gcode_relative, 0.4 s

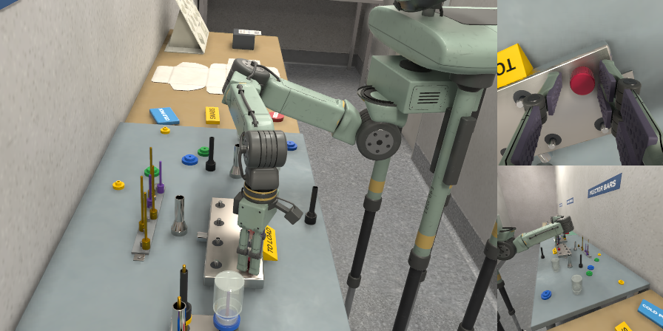R 617 289 49, 1 0 -100, 59 81 1, 39. Base. Camera 882 1099 715, -25 -85 -47, -97 24 7

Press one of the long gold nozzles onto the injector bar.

G91 G1 X1.5 Y-1.1 Z33.7 A0.3 B0.9 C5.3 S38.6
M100 (base) 0.0 0.2 0.0
